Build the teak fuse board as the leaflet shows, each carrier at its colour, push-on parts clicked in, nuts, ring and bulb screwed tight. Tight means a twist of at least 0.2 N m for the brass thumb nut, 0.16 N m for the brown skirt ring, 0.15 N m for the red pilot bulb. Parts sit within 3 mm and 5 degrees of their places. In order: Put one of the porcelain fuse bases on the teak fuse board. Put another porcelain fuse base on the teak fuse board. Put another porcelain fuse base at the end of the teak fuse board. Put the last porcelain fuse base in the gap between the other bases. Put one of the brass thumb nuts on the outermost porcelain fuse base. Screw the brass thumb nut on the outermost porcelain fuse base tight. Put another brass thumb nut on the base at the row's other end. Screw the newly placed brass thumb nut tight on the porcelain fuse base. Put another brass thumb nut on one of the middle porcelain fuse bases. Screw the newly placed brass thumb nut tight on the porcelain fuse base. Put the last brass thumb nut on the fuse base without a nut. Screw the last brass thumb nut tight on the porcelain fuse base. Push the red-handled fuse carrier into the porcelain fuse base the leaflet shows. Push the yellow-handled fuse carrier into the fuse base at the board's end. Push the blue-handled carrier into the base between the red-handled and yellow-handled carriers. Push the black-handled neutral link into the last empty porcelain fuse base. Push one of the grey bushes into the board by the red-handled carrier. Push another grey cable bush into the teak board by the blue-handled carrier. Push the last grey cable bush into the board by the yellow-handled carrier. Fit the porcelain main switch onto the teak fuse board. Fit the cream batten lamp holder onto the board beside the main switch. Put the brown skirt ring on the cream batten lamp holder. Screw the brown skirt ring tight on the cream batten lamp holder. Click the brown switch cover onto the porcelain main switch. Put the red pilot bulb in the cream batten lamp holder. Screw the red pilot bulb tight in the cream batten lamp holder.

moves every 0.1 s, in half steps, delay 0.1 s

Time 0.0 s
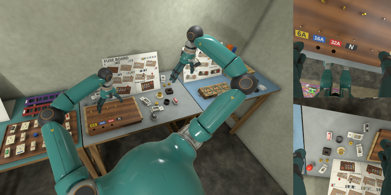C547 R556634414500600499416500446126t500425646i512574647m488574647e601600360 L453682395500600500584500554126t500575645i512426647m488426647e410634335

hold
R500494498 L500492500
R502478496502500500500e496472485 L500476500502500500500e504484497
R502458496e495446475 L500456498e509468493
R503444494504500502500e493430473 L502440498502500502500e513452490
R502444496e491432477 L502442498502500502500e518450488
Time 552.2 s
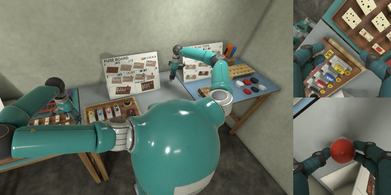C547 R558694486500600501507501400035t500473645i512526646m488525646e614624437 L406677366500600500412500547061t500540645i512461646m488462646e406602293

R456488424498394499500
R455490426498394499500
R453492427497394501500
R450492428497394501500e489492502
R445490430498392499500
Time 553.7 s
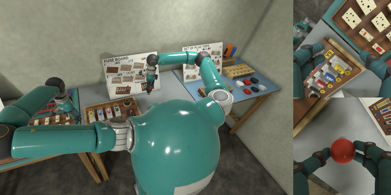C547 R509686437500600499509501600035t500473645i512526646m488525646e584623441 L406677366500600500412500547061t500540645i512461646m488462646e406602293

R418490467500392500500
R420492468500392500500
R418494467500392500500
R422496469500398500500
R428498471502404501500
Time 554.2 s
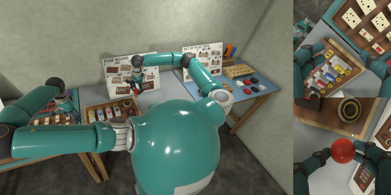C547 R489684429501600499428501569035t500473645i512526646m488525646e566624438 L406677366500600500412499547061t500540645i512461646m488462646e406602293

R441500476501422503500
R456504481499440502500
R471506487500460500500
R481508493500478500500
R491506497502490501500
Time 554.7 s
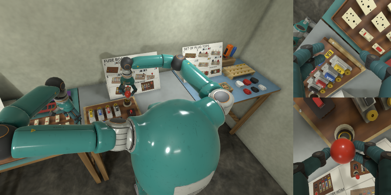C547 R476685424500600500402500518035t500473645i512526646m488525646e550625432 L406677366500600500412500547061t500540645i512461646m488462646e406602293

R496504499
hold
R500500500
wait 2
R499502502496500500500
R499506502491500501500
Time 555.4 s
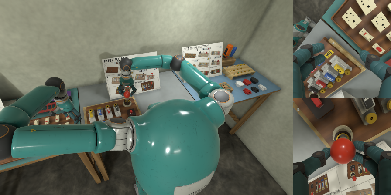C547 R475685423500600500401500516035t500473645i512526646m488525646e550625431 L406677366500600500412500547061t500540645i512461646m488462646e406602293

R499510502491500501500
R500512500
R500512500
R500512500
R500512500
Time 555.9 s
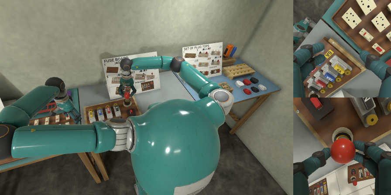C547 R475688424499600495401500516035t500473645i512526646m488525646e550628432 L406677366500600500412500547061t500540645i512461646m488462646e406602292

R500512500
R500510500
R500510500
R500508500
hold
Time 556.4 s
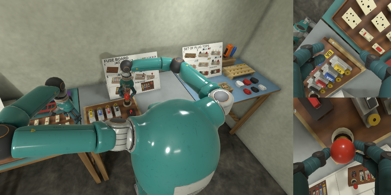C547 R475691424500600495401500516035t500473645i512526646m488525646e550629432 L406677366500600500412500547061t500540645i512461646m488462646e406602293

R500500500
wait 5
Rt500509498i500492499m500493499
R500498500t500501500i500499500m500499500
R499494497504506500500t500499500i500501500m500501500
R499492497509512499500t500502500i500498500m500499500
R499494497507510498500t500510497i500492498m500493498
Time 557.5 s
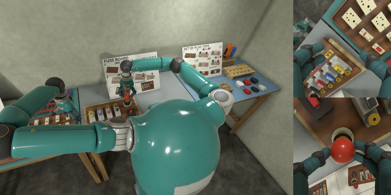C547 R475690424500600496402500518038t500472645i512528647m488526646e550629432 L406677366500600500412500547061t500540645i512461646m488462646e406602293

Rt500516495i500488497m500488497
R500500500t500518494i500487496m500487496
Rt500517495m500487497
hold
Rt500516495
R500500500500508500500
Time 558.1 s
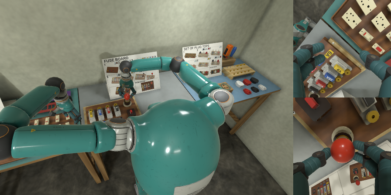C547 R475690423500600500403500522035t500474645i512526646m488525646e550628431 L406677366500600500412500547061t500540645i512461646m488462646e406602292

R500500500500550500500
R500500500500594500500
R498500499499616502500
R498500499501622503500
R498500499502622501500
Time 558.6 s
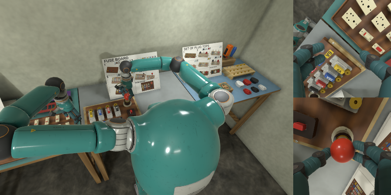C547 R475690423500600499438500579035t500474645i512526646m488525646e550627431 L406677366500600500412500547061t500540645i512461646m488462646e406602292

R497500501500622500500
R497500501499622502500
R499500502501622503500
R499500502502620501500
R499500502500622500500
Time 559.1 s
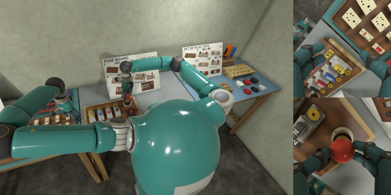C547 R475690423499600500545500589035t500473645i512526646m488525646e550627431 L406677366500600500412500547061t500540645i512461646m488462646e406602292

R499500504500622500500
R499500504502622501500
R499500502502622501500
R501500503502622501500
R500500504501622503500
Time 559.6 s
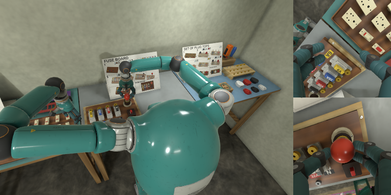C547 R475690423500600500600500499035t500474645i512526646m488525646e549626431 L406677366500600500412500547061t500540645i512461646m488462646e406602292

R500500504499622502500
R501500503500622500500
R501502503500622500500
R501502503500622500500
R503500503500622500500
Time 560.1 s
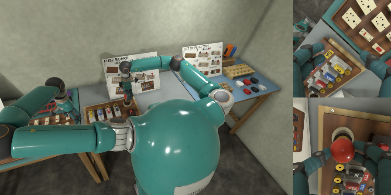C547 R475690423500600500543500410035t500474645i512526646m488525646e549625431 L406677366500600500412500547061t500540645i512461646m488462646e406602292

R502500501502622501500
R502500501502622501500
R502500501500622500500
R502500501500614500500
R502500501500570500500
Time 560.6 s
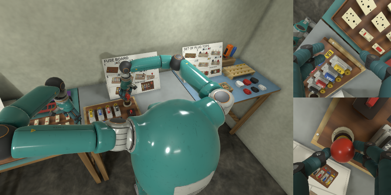C547 R475690424501600500438500422035t500474645i512526646m488525646e549624431 L406677366500600500412500547061t500540645i512461646m488462646e406602293

R502500501500528500500
hold
R500500500
Rt500512497i500491498m500490498
Rt500504499i500497499m500497499
R500498500500490500500t500499500i500501500m500501500
R500498500500450500500t500498500i500502500m500502500
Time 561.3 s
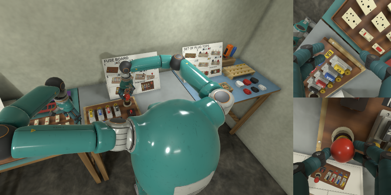C547 R475690424501600500422500437035t500473645i512526646m488525646e549623431 L406677366500600500412500547061t500540645i512461646m488462646e406602292

R500498500500406500500t500497500i500503500m500503500
R500500500501384498500t500496500i500504500m500504500
R500500500501378498500t500491500i500508500m500509500
R498500499500378500500t500493500i500506500
R498500499500378500500m500505500
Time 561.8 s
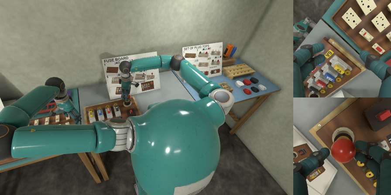C547 R475690424501600500491501400046t500468645i512532647m488531647e549624431 L406677366500600500412500547061t500540645i512461646m488462646e406602293

R500500500501380498500
R500500500501378498500
R500500500499380497500
R501502498498380499500
R499500497500378500500
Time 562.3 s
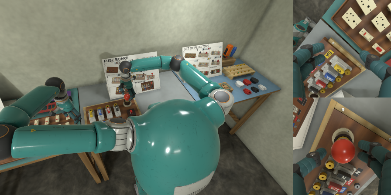C547 R475690424500600501586500449055t500463645i512535646m488536646e549625431 L406677366500600500412500547061t500540645i512461646m488462646e406602293

R498500499500378500500
R501498498500378500500
R501500498500378500500
R500500500500380500500
R500502500501380498500
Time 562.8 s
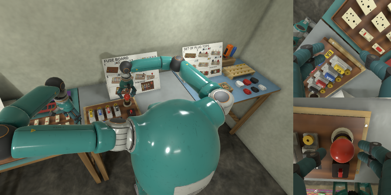C547 R475690423499600500583501555055t500463645i512535646m488536646e550626431 L406677366500600500412500547061t500540645i512461646m488462646e406602293

R502500501501378498500
R502500501500378500500
R502500501500380500500
R500500500501380498500
R500500500501378498500
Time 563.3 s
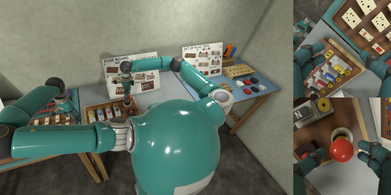C547 R475690423499600500487500599055t500463645i512535646m488536646e550627431 L406677366500600500412500547061t500540645i512461646m488462646e406602293

R500500500498378499500
R502500501498378499500
R502500501501388498500t500504500i500496500m500496500
R500502500501430498500t500505500i500495500m500495500
R498502499500474500500i500495500m500495500
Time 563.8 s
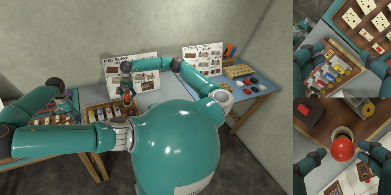C547 R475690424500600500406500534054t500464645i512535647m488535647e550628431 L406677366500600500412500547061t500540645i512461646m488462646e406602293

Rt500505500i500495500m500495500
R500500500500500500500t500505500i500495500m500495500
Rt500505500i500495500m500495500
Rt500505500i500495500m500495500
R500500500500508500500t500499500i500499500m500495500
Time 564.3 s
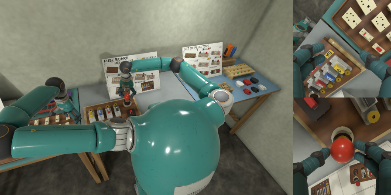C547 R475691423500600500402500522039t500472645i512528647m488527647e550628431 L406677366500600500412500547061t500540645i512461646m488462646e406602293

R500500500500550500500t500502499i500498499m500498499
R500500500500594500500t500509497i500493498m500494498
R500502500499618502500t500516495i500489497m500490497
R500502500501622503500i500489497
R500500500502622501500t500516495i500488497m500489497
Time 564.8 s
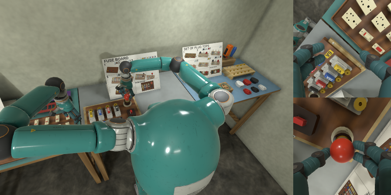C547 R475691423500600499438500579035t500473645i512526646m488525646e550627431 L406677366500600500412500547061t500540645i512461646m488462646e406602293

R498500499500622500500
R498500499499622502500
R497500501499622502500
R497500501500622500500
R497500501500622500500
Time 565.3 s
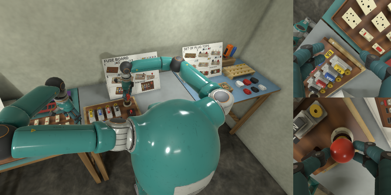C547 R475691423499600500544501590035t500473645i512526646m488525646e550627431 L406677366500600500412500547061t500540645i512461646m488462646e406602293

R499500502502622501500
R499500502501622503500
R499500504499620502500
R499500504499622502500
R499500502500622500500
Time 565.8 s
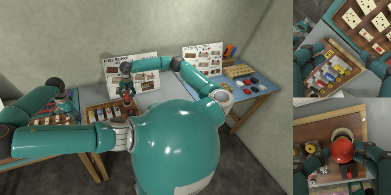C547 R475691423500600500599500510035t500473645i512526646m488525646e549626431 L406677366500600500412500547061t500540645i512461646m488462646e406602292

R501500503500622500500
R501502503500620500500
R501502503502622501500
R501500503502624501500
R501500503502622501500
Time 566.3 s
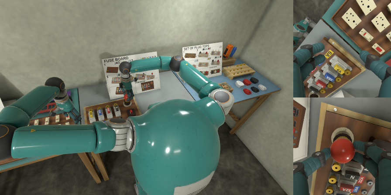C547 R475691423501600500543500410035t500473645i512526646m488525646e549625431 L406677366500600500412500547061t500540645i512461646m488462646e406602292

R501502503499622502500
R501502503499622502500
R502500501500622500500
R502500501502614501500
R502500501502572501500
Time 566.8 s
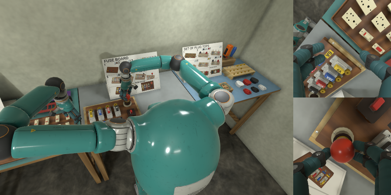C547 R475691424500600499446500416035t500473645i512526646m488525646e549624431 L406677366500600500412500547061t500540645i512461646m488462646e406602292

hold
Rt500513497i500490498m500491498
Rt500514496i500488497m500489497
Rt500511497i500491498m500491498
Rt500504499i500497499m500497499
R500498500501492498500t500499500i500501500m500501500
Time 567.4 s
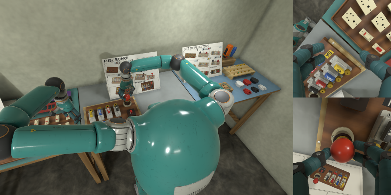C547 R475691424500600500423500437036t500473645i512527646m488526646e549624431 L406677366500600500412500547061t500540645i512461646m488462646e406602293

R500498500501452498500t500498500i500502500m500502500
R500500500500406500500t500496500i500503500m500503500
R500500500500384500500t500496500i500503500m500504500
R500500500501380498500t500493500i500507500m500509500
R498500499501378498500t500494500
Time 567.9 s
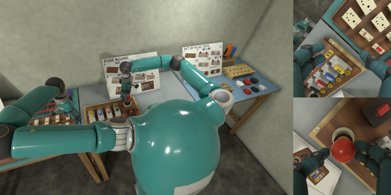C547 R475691424500600501491501400046t500468645i512532646m488531646e549624431 L406677366500600500412500547061t500540645i512461646m488462646e406602293

R498500499498378499500t500495500m500505500
R498500499498378499500
R500500500501378498500
R500502500501378498500
R499500497500378500500
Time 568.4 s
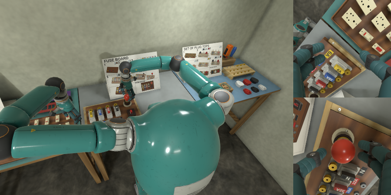C547 R475691424500600501579500439055t500463645i512536646m488536646e549625431 L406677366500600500412500547061t500540645i512461646m488462646e406602293

R499500497500378500500
R500500500500380500500
R500500500500380500500
R500500500500378500500
R501500498501378498500
